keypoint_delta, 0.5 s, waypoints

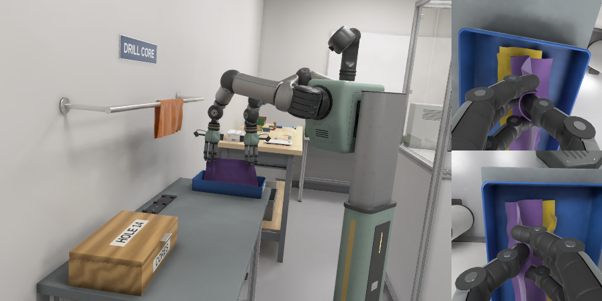R 157 385 1933, 9 100 0, -9 1 -100, 0, tips 0 -6 145, 23 -6 143, 0 9 150, -23 -3 144. L -49 388 1951, -4 100 0, 10 1 100, 0, tips 0 4 144, 23 3 144, 0 -11 149, -23 7 143. Base. Camera 534, 1 17 98, 100 -7 0

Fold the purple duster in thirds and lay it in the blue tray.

R502524523501499506501500506t500512494i500500500m500484494r500499500 L503524522499499509499501509t500488494i500499500m500514494r500500500 B500500500
